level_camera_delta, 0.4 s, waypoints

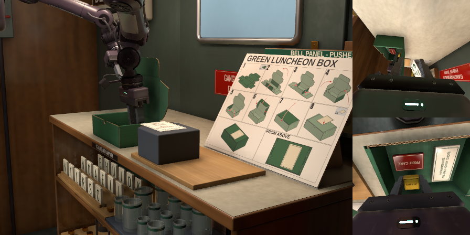R -120 265 1301, 9 99 5, -51 0 86, 42. L -171 147 1561, 36 72 -60, 86 0 52, 43. Base. Camera 1161, 0 18 98, 100 0 0

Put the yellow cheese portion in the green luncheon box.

R499527499501500500515 L500500500500500500501 B500500500
